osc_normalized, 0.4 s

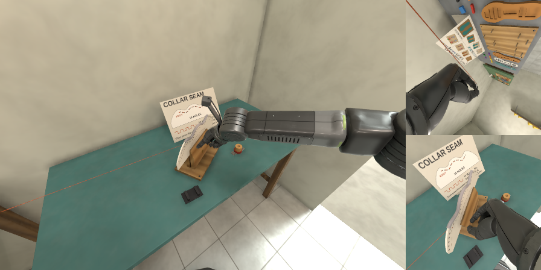R 509 140 187, -12 65 -75, 93 -19 -31, 0, tips 15 35 124, 16 58 125, 6 43 74, -10 40 66, -21 39 60. L -424 876 429, -88 48 0, -40 -74 54, 0, tips 15 -39 124, 16 -53 126, 6 -44 70, -10 -41 62, -21 -40 56. Base. Head 14 35. Camera 118 25 579, 74 20 -65, 25 -97 -2

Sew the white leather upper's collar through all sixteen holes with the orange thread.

[0.000, 0.000, 0.000, 0.000, 0.000, 0.000, 0.99, 0.000, 0.000, 0.000, 0.000, 0.000, 0.000, 0.000, 0.000, 0.000, 0.000, 0.000, 0.000, 0.000, 0.000, 0.000, 0.491, 0.081, 0.116, -0.059, -0.251, -0.169, 0.99, 0.000, 0.000, 0.000, 0.000, 0.000, 0.000, 0.000, 0.000, 0.000, 0.000, 0.000, 0.000, 0.000, 0.000, 0.000, 0.000, 0.000, 0.000, 0.000, 0.000]
